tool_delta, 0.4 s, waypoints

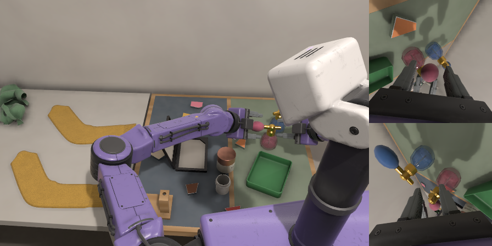R 309 785 799, -53 56 63, -8 71 -70, 37. L 226 786 811, 73 53 43, 10 -70 71, 59. Base. Camera 876, -1 69 73, 100 1 0

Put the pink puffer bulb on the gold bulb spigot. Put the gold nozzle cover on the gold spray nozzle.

R494483437500499499500 L492517436500500500500 B500500500
